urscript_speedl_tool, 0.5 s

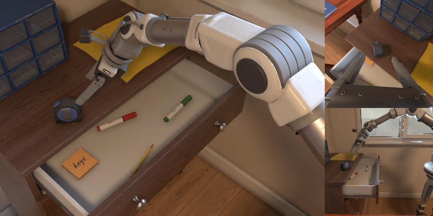R -194 676 694, -59 80 11, 15 -2 99, 80. Camera 948, 0 74 68, 100 0 0

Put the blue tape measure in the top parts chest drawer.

speedl(in_tool([0.000, -0.002, 0.025, 0.08, -0.03, -0.05]), a=5)
rq_move(0)
